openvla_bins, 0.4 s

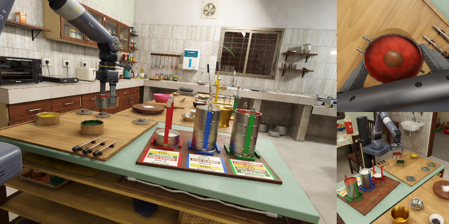R -261 -58 839, -10 97 22, 61 23 -76, 95. Base. Camera 316, 9 -97 -22

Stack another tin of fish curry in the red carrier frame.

198 111 108 128 121 127 195 128 128 128
